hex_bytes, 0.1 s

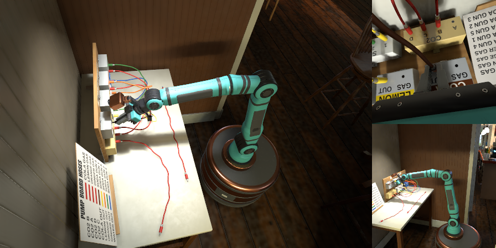R -218 1013 722, -76 62 -18, 23 0 -97, 13. Camera 1229, 10 81 58, 99 -12 0

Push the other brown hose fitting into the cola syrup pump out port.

7DE80382C800800800FF4
